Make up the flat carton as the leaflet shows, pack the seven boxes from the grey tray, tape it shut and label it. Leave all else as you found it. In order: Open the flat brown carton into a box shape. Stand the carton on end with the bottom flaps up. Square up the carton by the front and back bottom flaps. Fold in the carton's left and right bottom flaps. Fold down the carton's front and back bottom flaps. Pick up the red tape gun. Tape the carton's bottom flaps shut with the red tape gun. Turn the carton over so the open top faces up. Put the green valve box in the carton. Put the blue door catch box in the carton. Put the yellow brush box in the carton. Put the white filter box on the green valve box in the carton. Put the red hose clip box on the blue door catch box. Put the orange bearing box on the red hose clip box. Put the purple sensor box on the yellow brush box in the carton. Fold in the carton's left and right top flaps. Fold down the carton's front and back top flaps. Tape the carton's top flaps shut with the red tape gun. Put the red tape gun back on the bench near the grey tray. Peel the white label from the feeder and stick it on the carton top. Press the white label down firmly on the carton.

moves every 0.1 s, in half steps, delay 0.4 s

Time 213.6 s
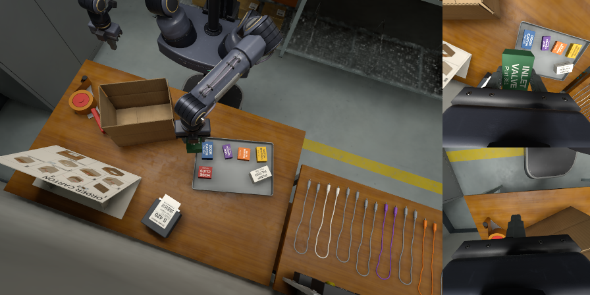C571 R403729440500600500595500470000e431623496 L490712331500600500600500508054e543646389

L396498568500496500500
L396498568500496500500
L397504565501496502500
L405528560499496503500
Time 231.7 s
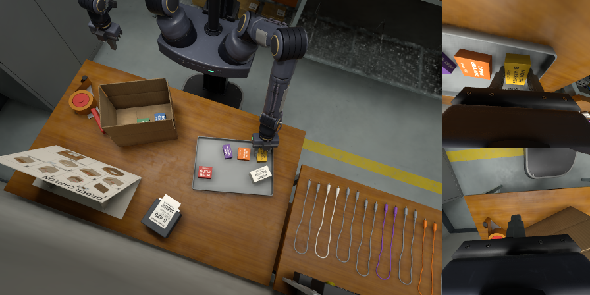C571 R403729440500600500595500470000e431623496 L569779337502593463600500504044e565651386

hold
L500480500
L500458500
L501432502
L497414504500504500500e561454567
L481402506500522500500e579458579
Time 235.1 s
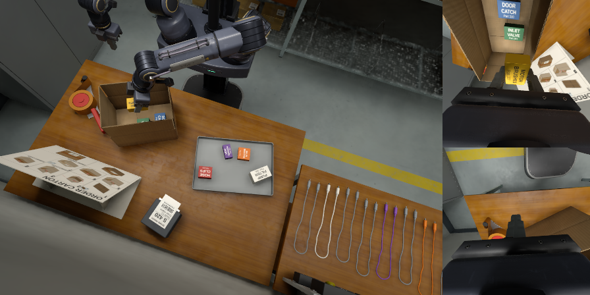C571 R403729440500600500595500470000e431623496 L435713364463593494517500401044e531649390

L488590502
L503594498
L504598500
L504598503
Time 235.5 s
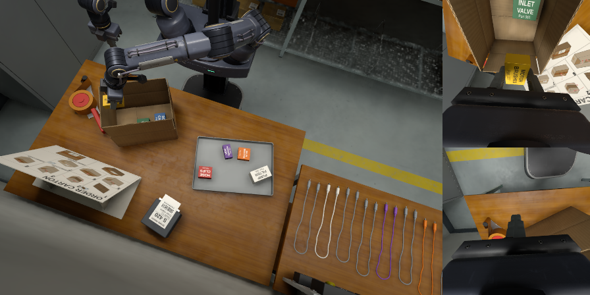C571 R402729440500600500595500470000e431623496 L413719368464593494517501401044e510659392

L503596501e490548483
L503594501
L504594503
L504588503
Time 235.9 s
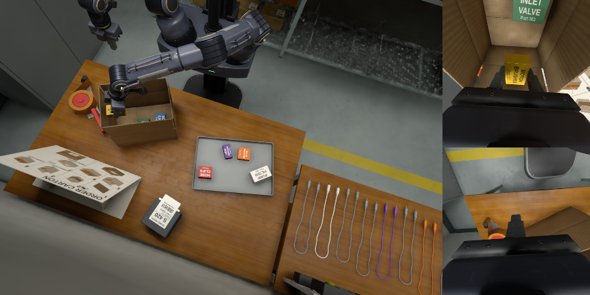C571 R403729440500600500595500470000e431623496 L411740368463593494517500401044e506666389

L503576501
L503558501
L503542501
L503524501
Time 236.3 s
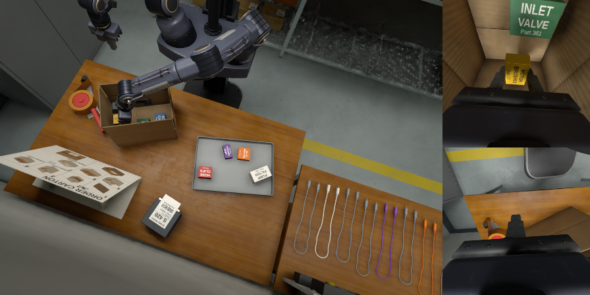C571 R402729440500600500595500470000e431623496 L411764368463593494517500401044e502679386

L503512501498500501512
L503504501
hold
hold
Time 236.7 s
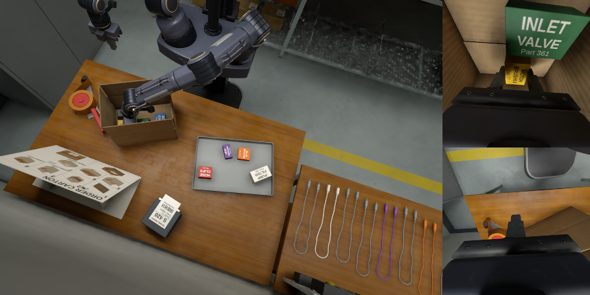C571 R402729440500600500595500470000e431623496 L411775368463593494517500401044e501684386

hold
hold
hold
hold
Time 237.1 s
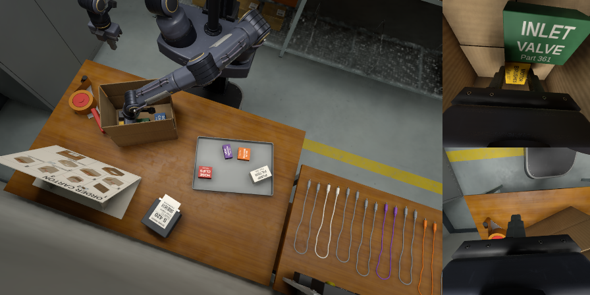C571 R402729440500600500595500470000e431623496 L411777368463593493517500401056e500685386

L503472501
L503440501
L501404502
L501382502
L503368501e525442507
L503368501
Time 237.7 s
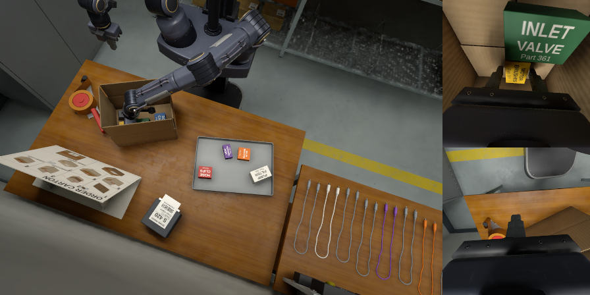C571 R402729440500600500595500470000e431623496 L411775368463593493517500401056e501684386

L503368501
L504370503502496499500
L518374495509478500500
L536384487513456499500
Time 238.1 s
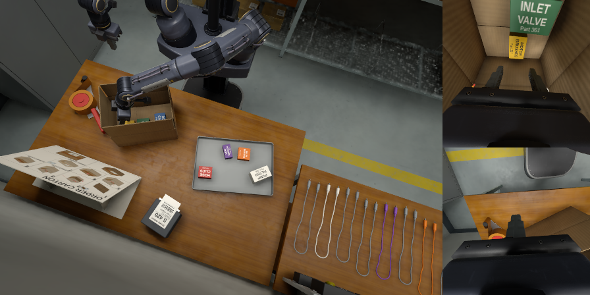C571 R402729440500600500595500470000e431623496 L411751368463593493517500401056e505671388

L568414471515446498500
L597444460517444497500
L615476451518440499500e581462489
L618496452518440499512
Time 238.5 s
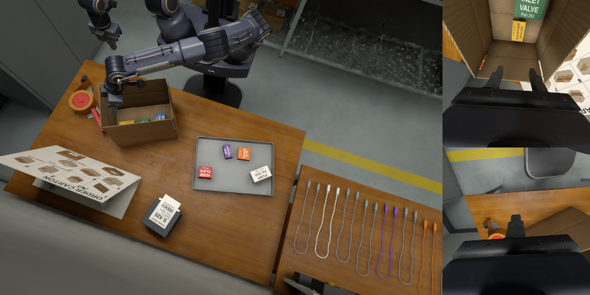C571 R402729440500600500595500470000e431623496 L412723368463593493524502403056e509660392

L618508452517440497500
L619512454517436497500
L616520458516438500500
L619526458516436500500
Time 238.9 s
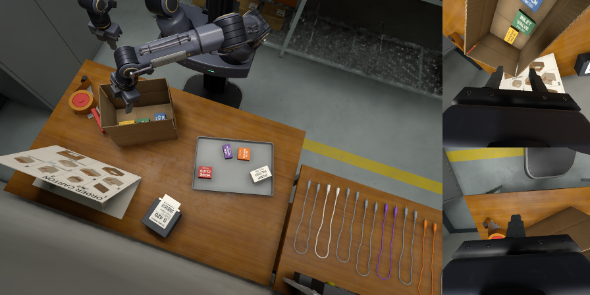C571 R403729440500600500595500470000e431623496 L431710360468594490562513423056e523649393

L615532460515436498500
L612534462515436498500
L612536462515436498500e547496501
L612536462515438498500
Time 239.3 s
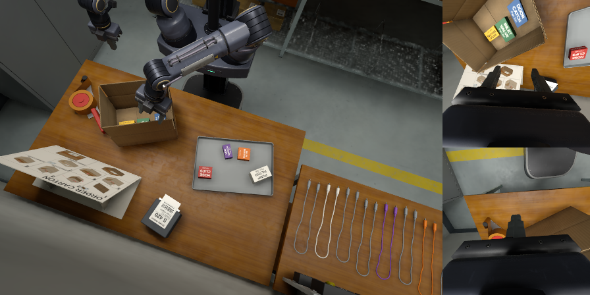C571 R402729440500600500595500470000e431624496 L456713350474596488590520461068e539642394

L612536462513436499500
L612534462512436498500
L613534464512436498500
L608534464511438499500
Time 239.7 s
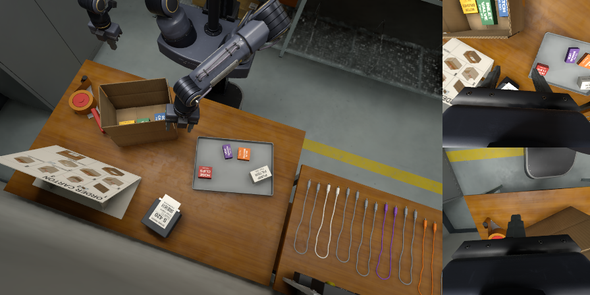C571 R403729440500600500595500470000e431624496 L481721341480597489597521511068e550640396

L610534463511436499500
L607534465510436497500
L608534467510436497500
L610534463510436497500e522524478
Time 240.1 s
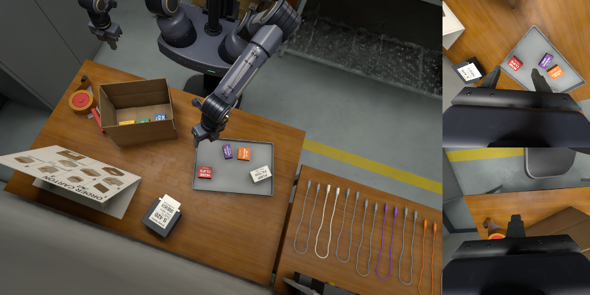C571 R403729440500600500595500470000e431624496 L505729333486599490580517557068e557640396

L608534464508438498500
L607536465507438496500
L608542464507440496500
L605552466507444496500
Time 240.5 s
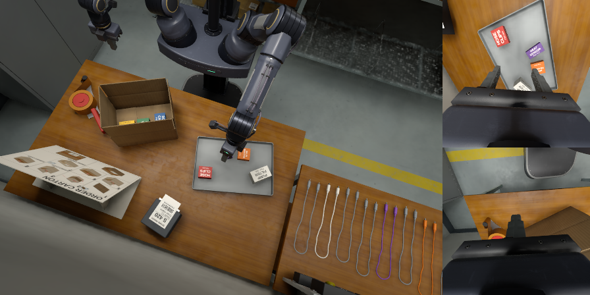C571 R403729440500600500595500470000e431624496 L529737325492599493544510589068e561642393

L579566476507446496500
L551572485504446495500
L524546493503466496500
L507514501
